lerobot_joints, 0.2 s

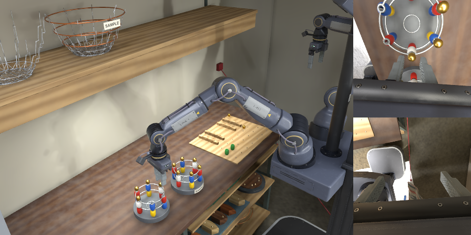R joints -17 -19 -22 103 -27 93 -6, 279 -375 378, 0 0 -100, 0 -100 0, 110. L joints 30 43 -41 63 19 64 19, 394 650 127, 0 0 -100, 99 -12 0, 30. Torso joints 565. Base. Camera -429 1287 993, 65 -59 -48, -69 -73 -4
{"right_j1.pos": -17.2, "right_j2.pos": -19.3, "right_j3.pos": -22.4, "right_j4.pos": 102.7, "right_j5.pos": -27.3, "right_j6.pos": 92.7, "right_j7.pos": -6.2, "right_grip.pos": 100, "left_j1.pos": 30.4, "left_j2.pos": 43.2, "left_j3.pos": -41.4, "left_j4.pos": 62.9, "left_j5.pos": 18.9, "left_j6.pos": 64.3, "left_j7.pos": 18.9, "left_grip.pos": 28, "t1.pos": 565.2, "forward.pos": 0.0, "left.pos": 0.0, "turn_left.pos": 0.0}

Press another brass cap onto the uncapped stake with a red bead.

{"right_j1.pos": -17.2, "right_j2.pos": -19.3, "right_j3.pos": -22.5, "right_j4.pos": 102.7, "right_j5.pos": -27.3, "right_j6.pos": 92.7, "right_j7.pos": -6.3, "right_grip.pos": 100, "left_j1.pos": 24.5, "left_j2.pos": 38.7, "left_j3.pos": -42.7, "left_j4.pos": 69.1, "left_j5.pos": 16.4, "left_j6.pos": 63.1, "left_j7.pos": 20.1, "left_grip.pos": 28, "t1.pos": 565.2, "forward.pos": 0.0, "left.pos": 0.1, "turn_left.pos": 0.0}
